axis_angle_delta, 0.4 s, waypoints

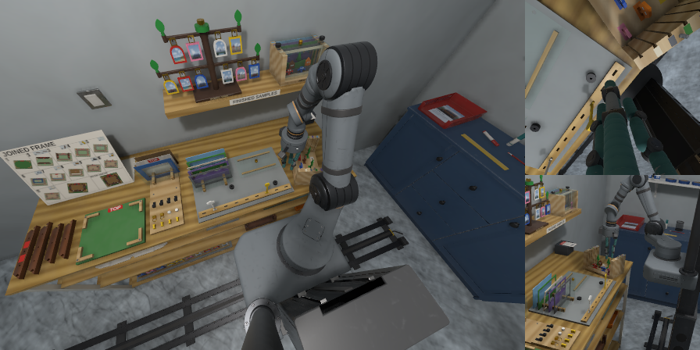R 421 -136 191, -1 0 -100, -21 -98 0, 28. Camera 5 145 862, 51 -18 -84, -34 -94 0

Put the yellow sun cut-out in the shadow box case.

position: -2.6 10.5 -2.4; rotation: 0.01 -0.01 1.00 37.9
